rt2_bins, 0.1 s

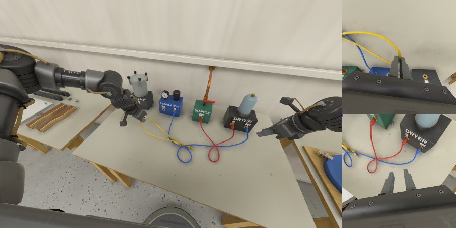R 473 -354 1031, 36 24 -90, 56 -83 0, 26. L 566 227 945, 31 -15 -94, 44 90 0, 5. Base. Camera 132 9 1432, 71 8 -70, 11 -99 0

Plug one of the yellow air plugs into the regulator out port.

0 128 128 128 128 128 128 196 126 143 125 128 128 128 254 128 128 128
